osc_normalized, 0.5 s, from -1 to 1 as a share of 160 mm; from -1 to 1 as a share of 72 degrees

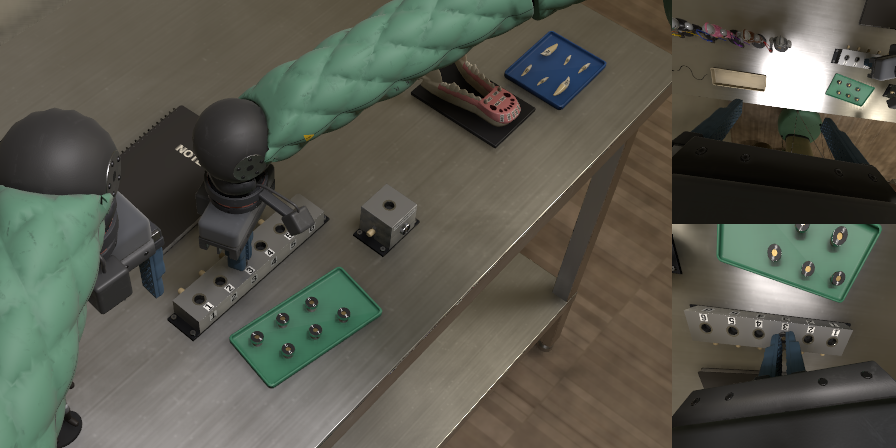R 757 94 47, 0 1 -100, -42 91 0, 7. L 645 345 306, 0 0 -100, 0 -100 0, 110. Camera 152 577 1147, 41 -44 -80, -70 -72 4

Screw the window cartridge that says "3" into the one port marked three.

[0.002, 0.000, -0.003, 0.001, 0.002, -0.815, 0.84, 0.002, 0.001, -0.001, 0.000, 0.000, 0.000, -1.00]
